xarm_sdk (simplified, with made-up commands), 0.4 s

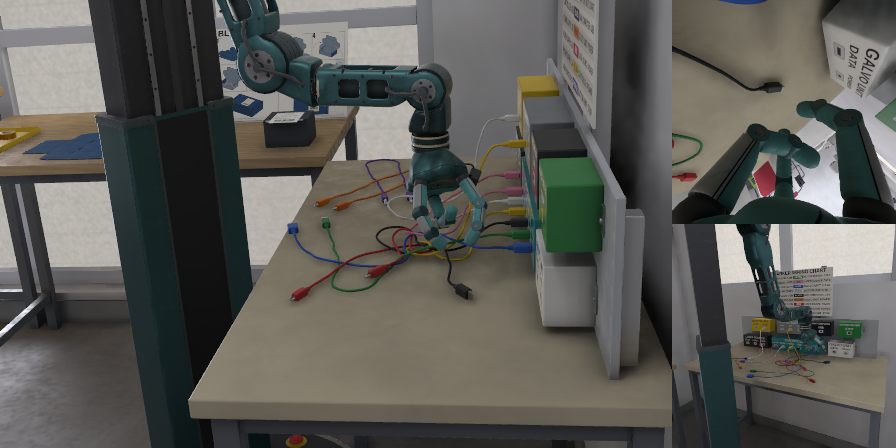R 465 124 80, 56 -32 -77, 66 -38 64, 37, tips 0 29 107, 23 13 152, -22 13 152. Base. Camera 1286 -814 554, -72 62 -33, 67 74 -7
arm.set_servo_cartesian([464.6, 124.4, 80.3, 139.9, 0.1, 60.1])
arm.set_gripper_position(216)
arm.move_thumb(0.0, 29.5, 106.8)
arm.move_index(22.7, 13.1, 152.0)
arm.move_middle(-22.1, 12.7, 152.1)
base.move(0.0, 0.0, 0.0)

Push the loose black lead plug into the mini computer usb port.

arm.set_servo_cartesian([476.7, 132.6, 79.6, 140.2, 0.1, 57.5])
arm.move_thumb(0.0, 29.5, 106.7)
arm.move_index(22.3, 13.5, 152.1)
arm.move_middle(-22.4, 13.0, 151.3)
base.move(-0.2, 0.0, 0.0)
